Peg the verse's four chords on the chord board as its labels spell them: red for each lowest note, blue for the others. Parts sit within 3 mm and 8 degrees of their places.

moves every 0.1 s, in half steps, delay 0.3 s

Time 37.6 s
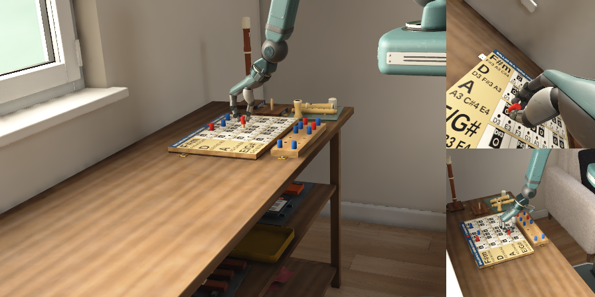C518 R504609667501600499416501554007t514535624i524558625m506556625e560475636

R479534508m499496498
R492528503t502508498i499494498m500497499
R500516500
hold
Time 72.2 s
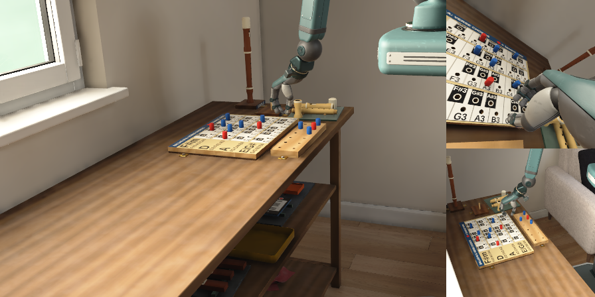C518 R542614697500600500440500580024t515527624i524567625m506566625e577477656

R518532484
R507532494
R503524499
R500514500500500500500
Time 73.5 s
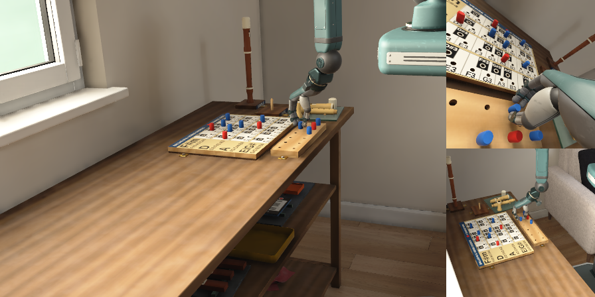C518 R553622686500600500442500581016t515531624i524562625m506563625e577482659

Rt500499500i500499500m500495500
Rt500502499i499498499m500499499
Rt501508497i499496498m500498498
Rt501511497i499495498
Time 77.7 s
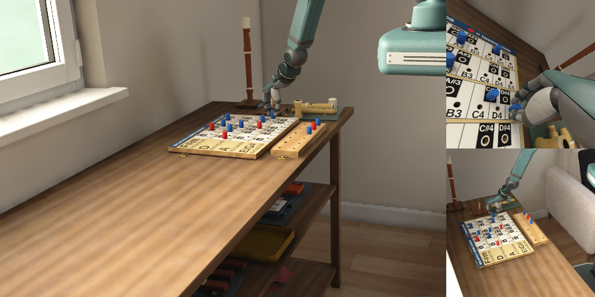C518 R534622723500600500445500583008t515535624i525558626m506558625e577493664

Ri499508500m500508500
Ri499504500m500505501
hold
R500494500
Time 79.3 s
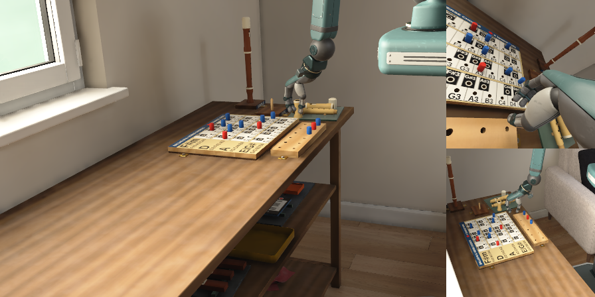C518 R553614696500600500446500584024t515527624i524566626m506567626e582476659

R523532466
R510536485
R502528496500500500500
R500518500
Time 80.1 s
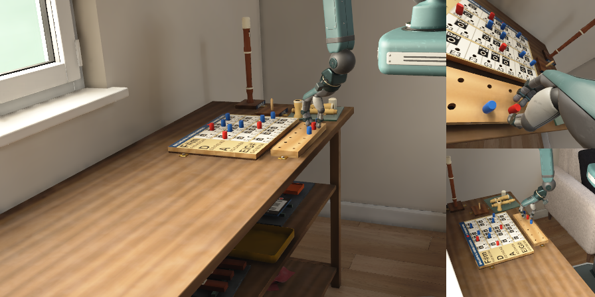C518 R563622682500600500446500584024t515527624i524566626m506567626e581481661

hold
Rt500505500i500494500m500494500
Rt500504500i500494500m500494500
Rt500504500i500494500m500494500
Rt500504500i500493499m500494499
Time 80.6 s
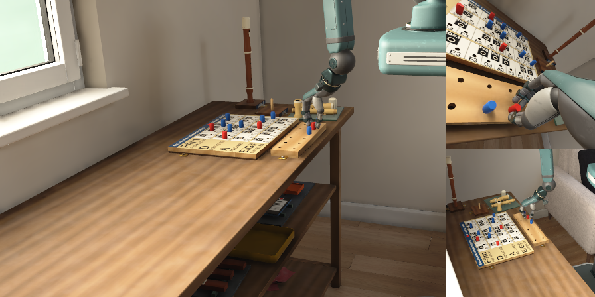C518 R563622682500600500446500584015t515531624i524561626m507562626e581481661

Rt500502499i500497499m500498499
Rt501508497i499497498m499497498
Rt502514495i498496498m499496497
Rt502514495i498494497m499495497
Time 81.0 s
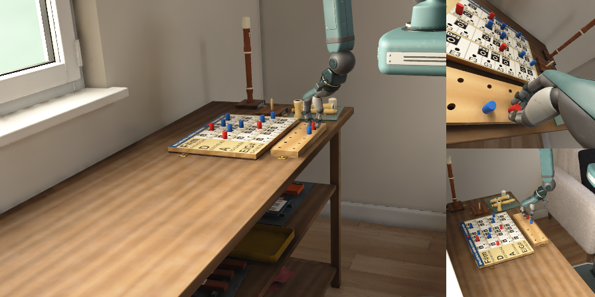C518 R563622682500600500446500584009t515532625i525556626m507557626e581481661

R500496500
R500490500t501511497m500495498
R500480500
R500468500
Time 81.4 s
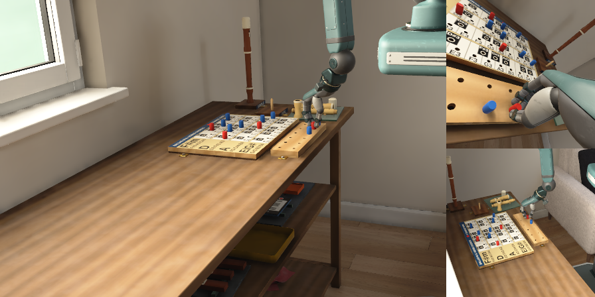C518 R563622682500600500446500584007t516535623i524557625m506557625e581481661

R494458499500498500500
R479452503500496500500
R457458506500492500500
R432470508500486500500
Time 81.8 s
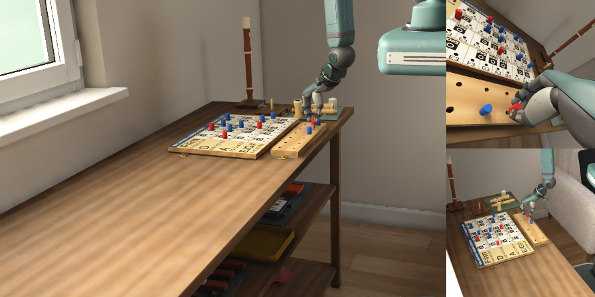C518 R563617682500600500446500584007t515535624i524557625m506557625e582477660

R413484510500484500500
R402494511500482500500
R402504511500484500500
R409512510500486500500
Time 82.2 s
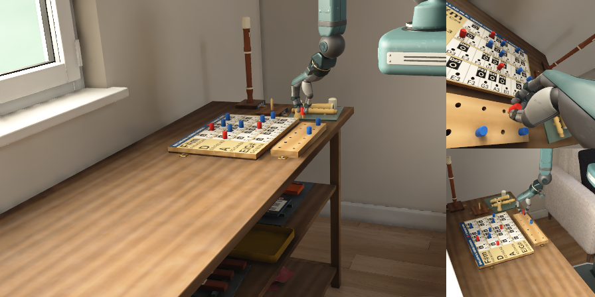C518 R553610683500600500440500580007t515535624i524557625m506557625e581470654

R429524506499490502500
R454534503499494502500t500511497
R475534501
R489528499
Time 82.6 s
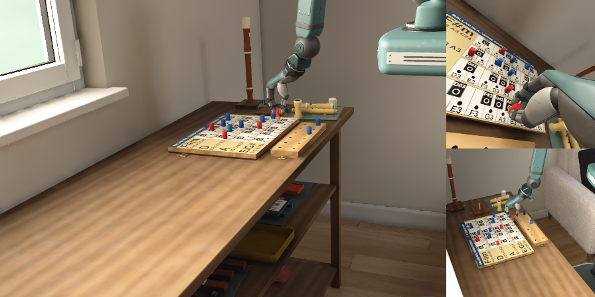C518 R532612686501600500431501573007t515535624i524557625m506557625e572474650

R498518499
hold
hold
hold
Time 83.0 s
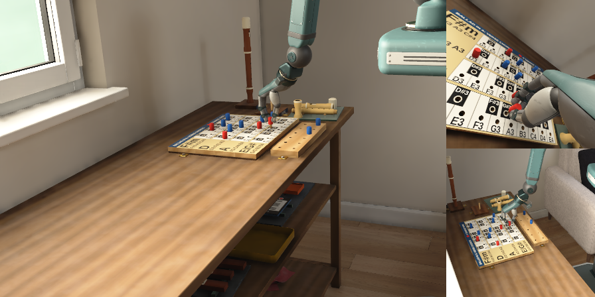C518 R529618686500600499430500572007t515535624i524557625m506557625e569480651

R500500500
R500502500500498500500
R498506499
R498508499
R500510500
R502512501
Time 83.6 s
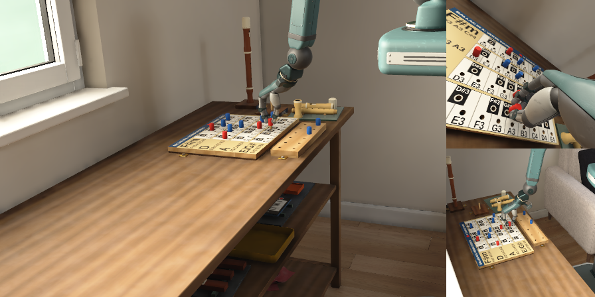C518 R529618686500600500430500572007t515535624i524557625m506557625e568481651

R503514499500500500500
R501512498
R500510500
hold
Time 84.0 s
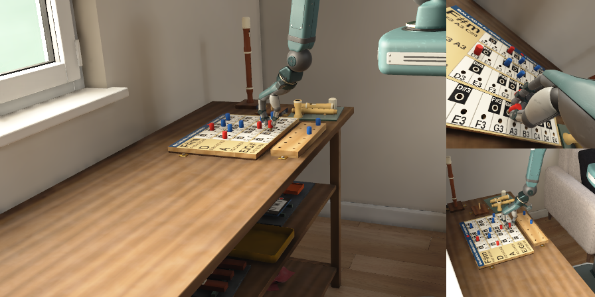C518 R529621686500600500430500571007t515535624i524557625m506557625e568483652

hold
hold
Rt500507498i499496499m500497499
Rt500501500i500499500m500499500
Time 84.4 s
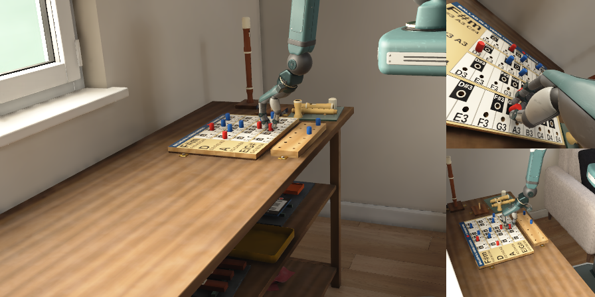C518 R529622686500600500430500571007t515535624i524557625m506557625e567484652

Rt500498500i500502500m500502500
Rt500496500i500504500m500504500
Rt500493500i500508500m500509500
Rt501493500i500508500m500509500
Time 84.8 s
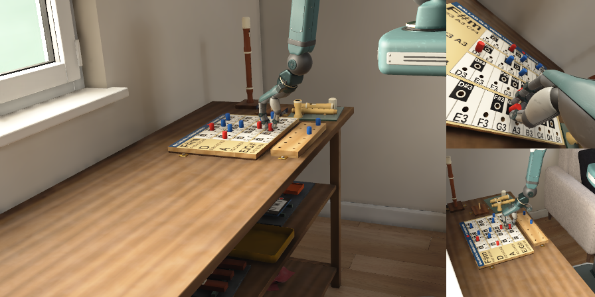C518 R529622686500600500430500571008t514534624i524558625m506557626e567484652

Rt501497500i500505500m500505500
hold
R500496500
R500486500m501500500
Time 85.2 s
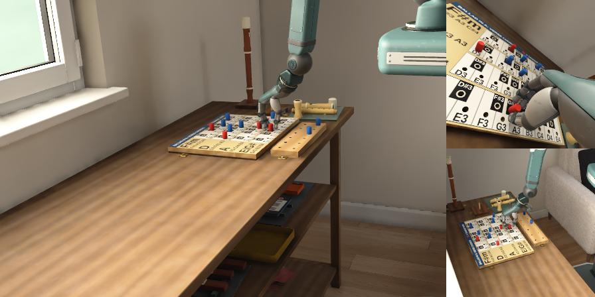C518 R529622686500600500430500571024t515527624i524565625m506566625e567484652

R506474496
R519462489500502500500
R541464479500504500500
R567476465500506500500
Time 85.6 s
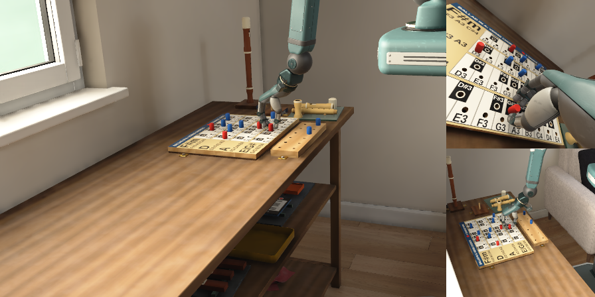C518 R529621686500600500430500571024t515527624i524566625m506566625e568483652

R585490456500506500500
R588498453500508500500
R582504457500508500500
R570512465498508499500
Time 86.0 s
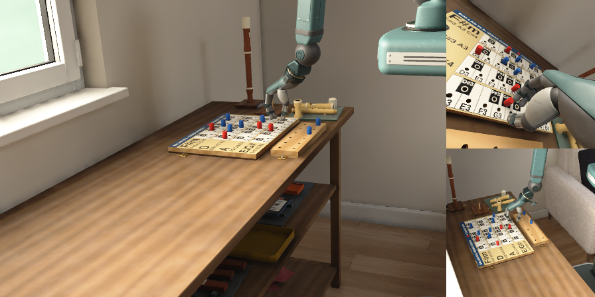C518 R537615682500600500432500573024t515527624i524566625m507566625e571476650

R552522474498506499500
R531532486
R514534493
R504526500500500500500
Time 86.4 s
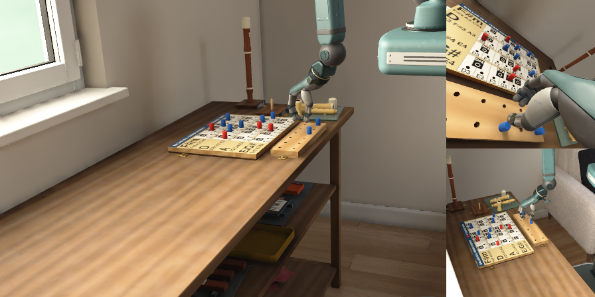C518 R555616672500600500437500577024t515527624i524566625m507566625e575476654

R502516501
hold
R500502500
hold
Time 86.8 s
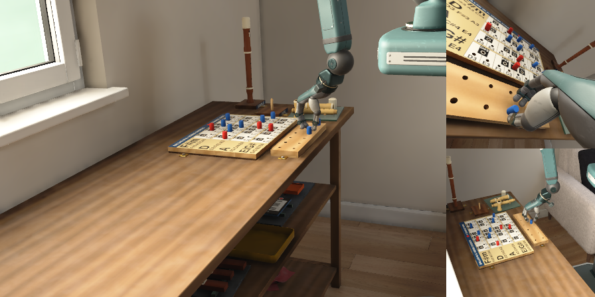C518 R558621671500600500437500578024t515527624i524566625m507566625e574481656

hold
Rt500505500i500495500m500495500
hold
Ri500495500m500495500
Rt500504500i500495500m500495500
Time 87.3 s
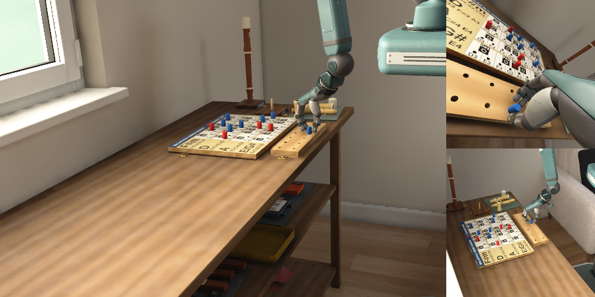C518 R558622671500600500437500578022t515528624i524565625m507566625e574482657

Rt500504500i500495500m500495500
Rt500504500i500495500m500494500
Rt500499500i499500500m500497500
Rt500505499i499497499m499498499
